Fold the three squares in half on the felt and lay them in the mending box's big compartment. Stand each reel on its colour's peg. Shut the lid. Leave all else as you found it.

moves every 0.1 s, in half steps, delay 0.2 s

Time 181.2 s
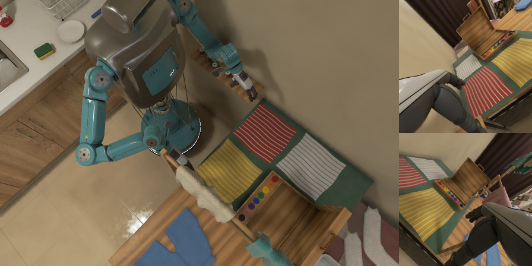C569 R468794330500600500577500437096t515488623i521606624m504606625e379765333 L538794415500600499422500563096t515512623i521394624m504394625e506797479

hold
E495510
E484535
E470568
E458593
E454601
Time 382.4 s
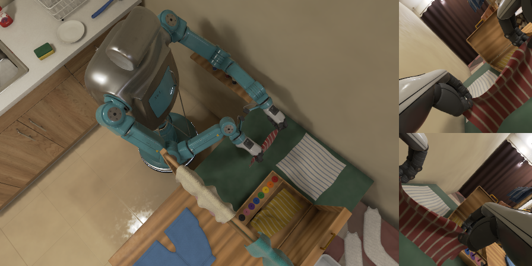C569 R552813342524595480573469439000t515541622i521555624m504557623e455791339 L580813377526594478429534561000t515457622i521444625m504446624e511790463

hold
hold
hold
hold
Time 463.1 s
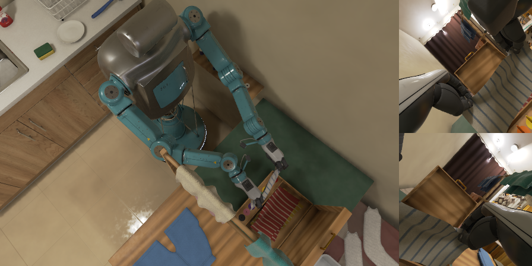C569 R549806287529586458549449429000t515542622i521555624m505555624e452775344 L575806325536583457447556563000t515457622i520443624m504445624e524782432

R500500500
hold
hold
L500500500
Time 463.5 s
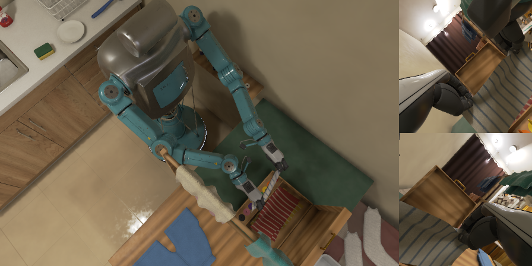C569 R550806287530586458549449430000t515542622i521555624m505555624e452775344 L574806325536583457447556563000t515457622i520443624m504445624e524782432

Re502508509
Re506516519
Re507520523
Re508518525
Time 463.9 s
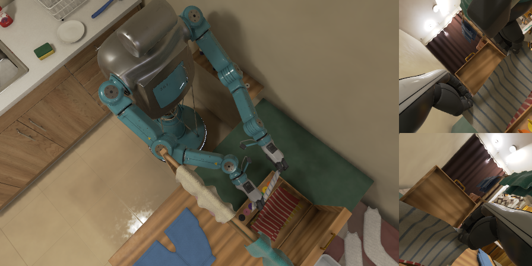C569 R550806287530586458549449430000t515542622i521555624m505555624e453777345 L574806325536583457447556563000t515457622i520443624m504445624e524782432

Re509516526
Re511512525
Re511510525
Re510508523
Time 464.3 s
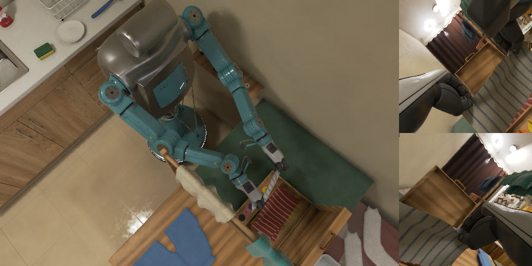C569 R550806287530586458549449429000t515542622i521555624m505555624e455780351 L574806325536583457447556563000t515457622i520443624m504445624e524782432

hold
hold
hold
hold
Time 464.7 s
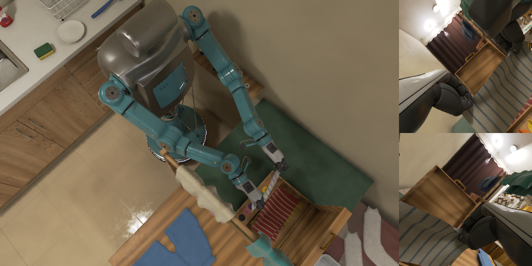C569 R550806287530586458549449430000t515542622i521555624m505555624e456781354 L574806325536583457447556563000t515457622i520443624m504445624e524782432

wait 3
B501502497
B507511487
B515525472
B522535460
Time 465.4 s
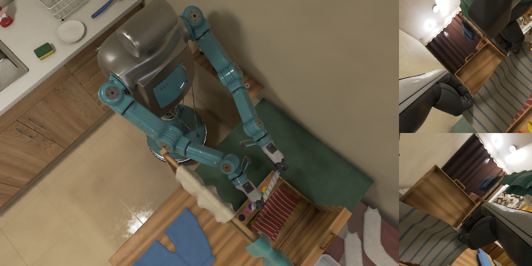C569 R548805285529586457547448428000t515542622i521555624m505555624e457781354 L574805323535583456449556565000t515457622i520443624m504445624e526782431

B523537457
B520531464
B512519478
B507506493
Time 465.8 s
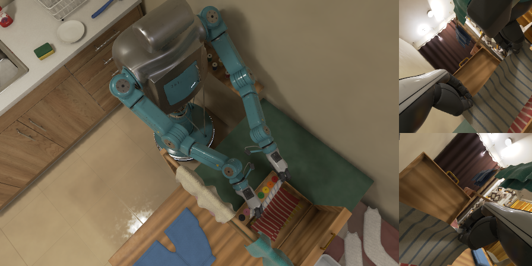C569 R547806278524586454539449424000t515542622i521555624m505555624e463781356 L577806312530583453456556570000t515457622i520443624m504445624e540782424

R496498499 B513500500
B528501501
B542504500
B551505500
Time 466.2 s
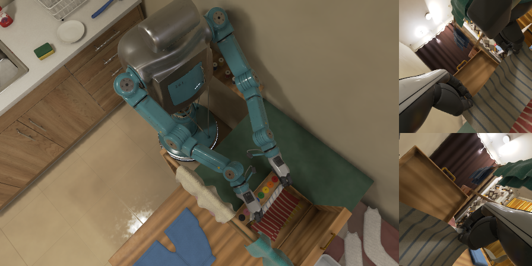C569 R549805273523586454538448423000t515542622i521555624m505555624e468781352 L579805307530583452457556570000t515457622i520443624m504445624e546782419

B553505500
B549505500
B539504500
B525503500
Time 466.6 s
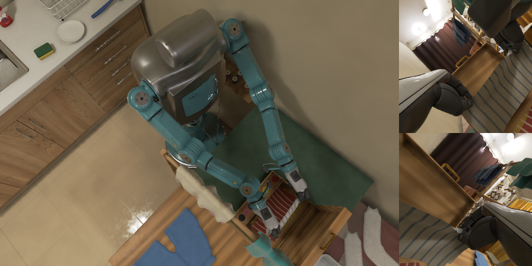C569 R568806255523586454538449423000t515542622i521555624m505555624e484781336 L599806289529583452457556571000t515457622i520443624m504445624e562782403

hold
hold
hold
hold
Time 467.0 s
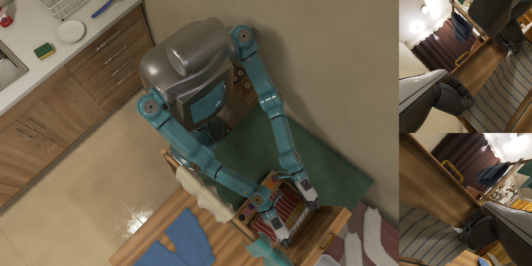C569 R571806252523586454538449423000t515542622i521555624m505555624e489781332 L602806286529583452457556571000t515457622i520443624m504445624e567782399

hold
hold
hold
hold
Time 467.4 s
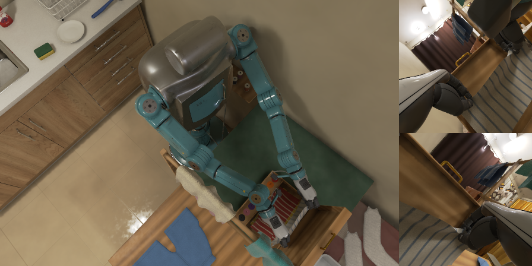C569 R571806252523586454538449423000t515542622i521555624m505555624e488781332 L601806286529583452457556571000t515457622i520443624m504445624e567782399

hold
hold
hold
hold
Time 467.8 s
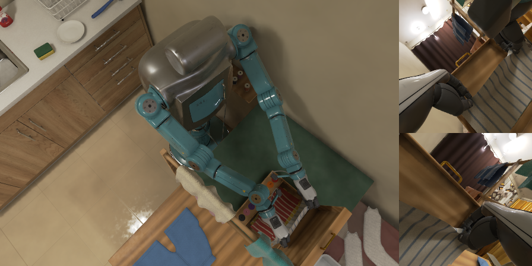C569 R571806252523586454538449423000t515542622i521555624m505555624e488781332 L601806286529583452457556571000t515457622i520443624m504445624e567782399

hold
hold
hold
hold
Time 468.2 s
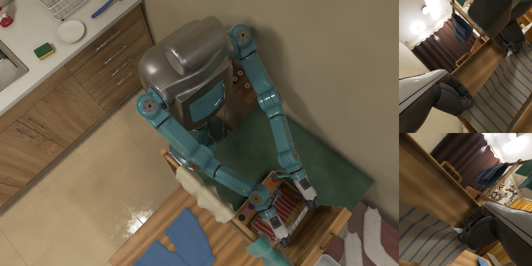C569 R571806252523586454538449423000t515542622i521555624m505555624e489781332 L601806286529583452457556571000t515457622i520443624m504445624e567782399

hold
hold
hold
hold
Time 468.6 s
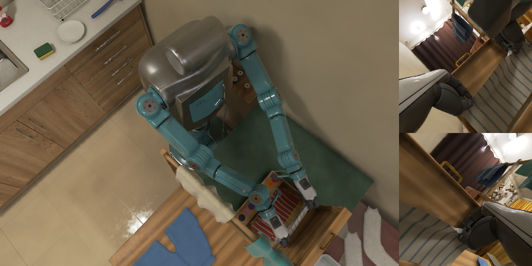C569 R571806252523586454538449423000t515542622i521555624m505555624e489781332 L601806286529583452457556571000t515457622i520443624m504445624e567782399

hold
hold
hold
hold
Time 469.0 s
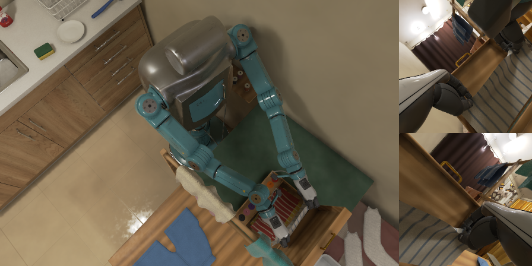C569 R571806252523586454538449423000t515542622i521555624m505555624e489781332 L601806286529583452457556571000t515457622i520443624m504445624e567782399

hold
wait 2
R507518501500498500500 L507518498500498500500
R511536502498496499500e502488494 L515536497e499490492
R511542502e502488491 L514542499500498500500e501488493
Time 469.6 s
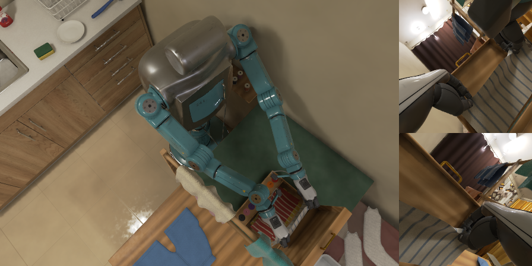C569 R571806252523586454538449423000t515542622i521555624m505555624e489781332 L602806286529583452457556571000t515457622i520443624m504445624e566781399

R507538501498498499500e504488493 L511536502500496500500e500490494
R506532502497496500500e505492497 L506532502500496500500e494494492
R502528501e501496498 L504526501e492496493
R496524505503498500500e497504497 L497524503502498501500e497502497
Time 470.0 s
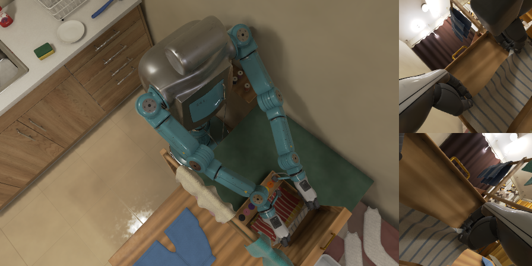C569 R574815253525585453540447425000t515542622i521555624m505555624e490778331 L604815286531583453455556569000t515457622i520443624m504445624e566779397

R491520508507500504500e488512495 L491520508505498504500e503506505
R485516514509500505500e480520493 L484516515507500504500e508514515
R483516517509500505500e471526491 L481516518507500504500e511518520
R479514519512500505500e471526494 L480516520508500507500e510516519
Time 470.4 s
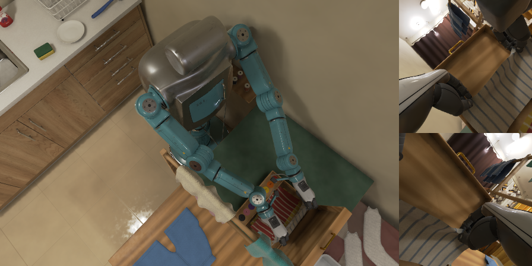C569 R573819254524587456541450424000t515542622i521555624m505555624e487780330 L603819288530584455453554570000t515457622i520443624m504445624e566781398

R477516520515498507500e474524496 L479514519510500506500
R477512520515498507500e477520496 L477514520512500508500
R477514520512500508500e480518496 L477516520512500508500
R487508512509500505500 L487508512
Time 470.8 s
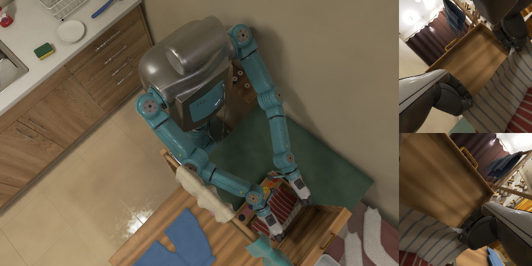C569 R567823259519592465544460420000t515542622i521555624m505555624e481786329 L598823293526589462451546574000t515457622i520443624m504445624e568784402

L496504505503500503500
R500500500
hold
hold
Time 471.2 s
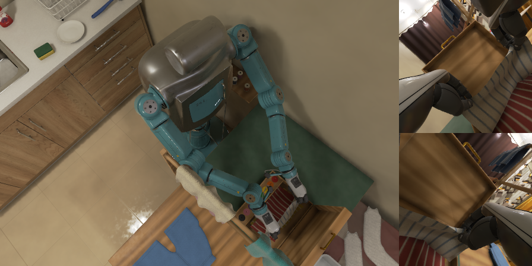C569 R565824261517593469545464418000t515542622i521555624m505555624e480787328 L596825295524591465450542575000t515457622i520443624m504445624e569785403

hold
R498500499
hold
R497500500500502500500
hold
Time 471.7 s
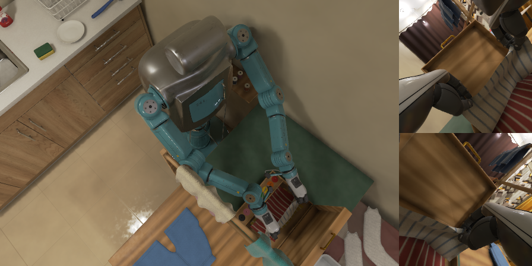C569 R565824261517593469545464418000t515542622i521555624m505555624e480787328 L596824294523591465450542575000t515457622i520443624m504445624e569785403

hold
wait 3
Re505504510
Re510508516
hold
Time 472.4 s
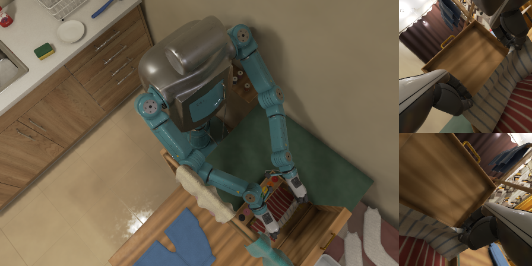C569 R565824261517593469544464418000t515542622i521555624m505555624e480787329 L596824294523591465450542575000t515457622i520443624m504445624e569785403

Re505506510
hold
hold
hold
